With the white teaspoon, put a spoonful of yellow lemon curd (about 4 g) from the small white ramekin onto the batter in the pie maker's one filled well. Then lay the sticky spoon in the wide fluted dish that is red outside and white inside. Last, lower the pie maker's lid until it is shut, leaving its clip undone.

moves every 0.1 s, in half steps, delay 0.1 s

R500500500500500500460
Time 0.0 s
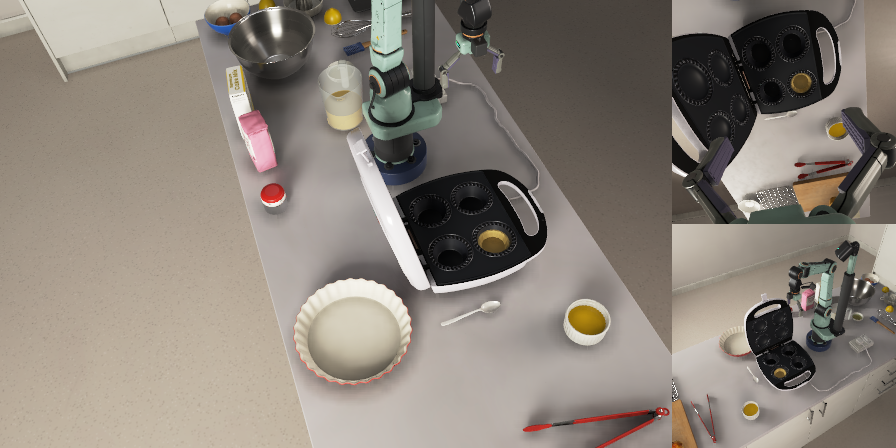C553 R538719497500600500596500529092e502690551

R497526497500510500460
R495568489502524500460
R494590483502534501460
R495582481502534501460
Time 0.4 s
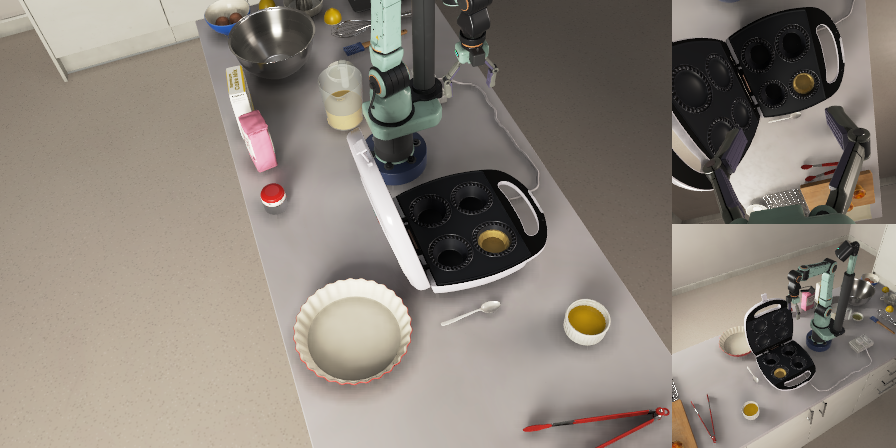C553 R538726496500600501598500520063e502690552

R495564479502528500467
R498558478502526500500
R498566469502530500500
R499582455504540499500
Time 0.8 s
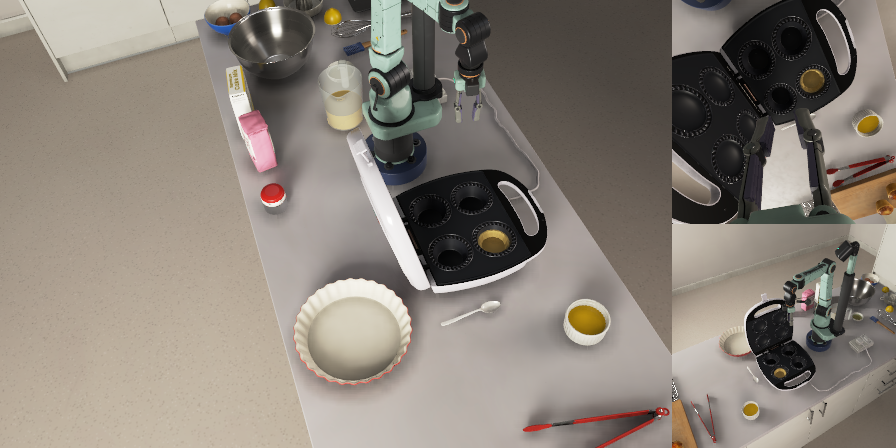C553 R537738492500600502600500502021e502690550

R497594441504548499500
R499598430504552499500e552514437
R501596423504554499500e556522428
R502592419503554497500
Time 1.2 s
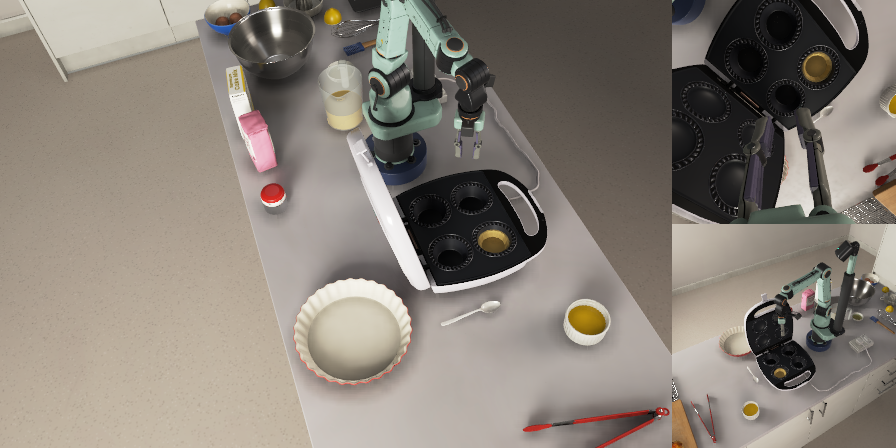C553 R536755482501600505596500473022e508692542

R503590417503554497500
R503588415501552498500
R504588412501552498500
R502588413501550498500
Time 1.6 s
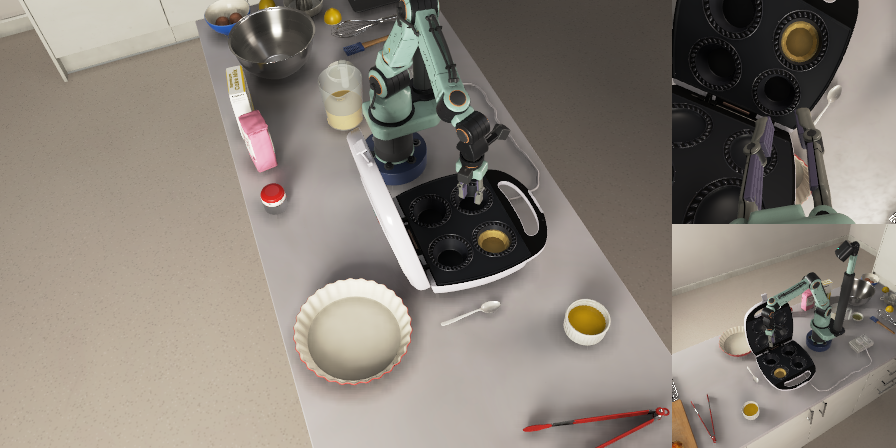C553 R537771467504600506582500443022e516698526

R502590413501550498500
R503592415501548498500
R504596418501546496500
R503598425501544496500
